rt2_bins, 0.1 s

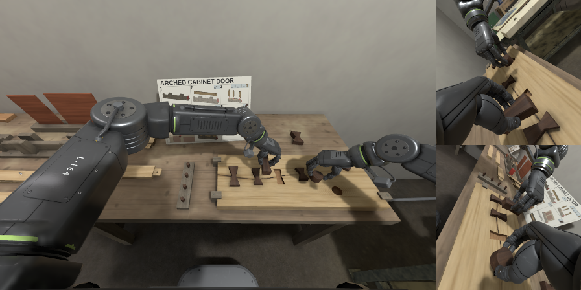R 409 -335 127, 0 0 -100, 50 86 0, 29, tips 12 17 104, 19 58 105, 5 59 106, -9 35 48, -18 35 43. L 459 -175 127, 0 0 -100, 0 100 0, 18, tips 13 -22 105, 20 -52 106, 6 -54 105, -8 -36 47, -18 -35 43. Base. Head 0 48. Camera 133 -4 584, 67 0 -74, 0 -100 0

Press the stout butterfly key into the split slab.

0 128 128 128 128 128 128 209 128 128 128 128 128 128 128 128 128 128 128 128 128 128 128 128 128 128 128 128 128 244 128 128 128 128 128 128 128 128 128 128 128 128 128 128 128 128 112 128 128 128
